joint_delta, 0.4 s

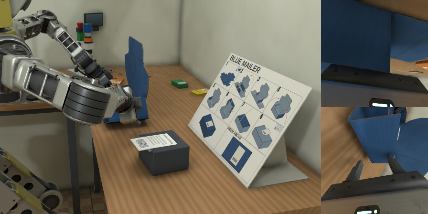R joints 80 72 -103 130 -143 22 -69, 432 -140 67, 59 61 -53, 9 60 79, 70. L joints 100 47 -122 122 -140 56 -93, 479 163 26, 61 -9 -79, 15 99 0, 2. Torso joints 311. Base. Camera -49 -1215 527, 44 82 -35, 88 -47 2

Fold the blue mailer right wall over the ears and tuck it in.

R435473552509393548587496 L495500499498495498503498
